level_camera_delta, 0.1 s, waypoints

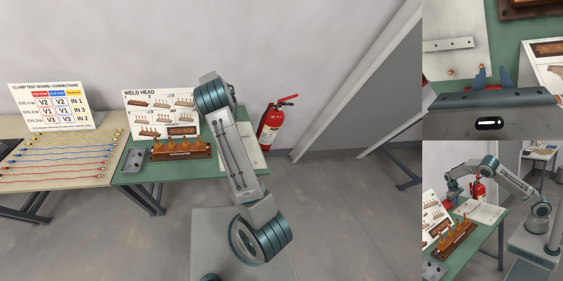R 17 571 660, 0 100 -1, -100 0 -7, 30. Base. Head -2 50. Camera 678, 0 76 65, 100 0 0

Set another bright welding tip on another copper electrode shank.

R519518514501502499500 B500500500 E501500
